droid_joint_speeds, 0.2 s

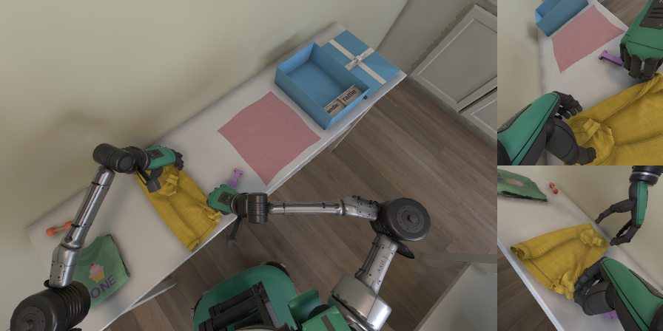R joints 118 66 -98 132 75 -52 37, 480 -100 23, -2 9 -100, 81 59 4, 0, tips 15 43 122, 21 55 125, 4 55 124, -13 53 122, -28 55 109. L joints 113 16 -81 63 96 -80 -18, 637 7 81, -11 23 -97, -41 88 25, 69, tips 15 -5 124, 21 -89 125, 4 -89 125, -13 -89 122, -27 -88 110. Torso joints 106. Base. Camera 339 -132 759, 31 -15 -94, -42 -91 1

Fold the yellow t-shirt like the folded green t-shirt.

[0.11, -0.04, 0.04, 0.09, -0.09, -0.23, -0.05, 1.00, 0.000, 0.000, 0.000, 0.000, 0.000, 0.000, 0.000, -0.006, 0.000, 0.000, 0.000, 0.000, -0.001, -0.005, 0.000, 0.00, 0.00, 0.00, 0.00, 0.00, 0.00, 0.00, 0.28, 0.000, 0.000, 0.000, 0.000, 0.000, 0.000, 0.000, 0.000, 0.000, 0.000, 0.000, 0.000, 0.000, 0.000, 0.000, 0.000, 0.000, 0.000, 0.00]
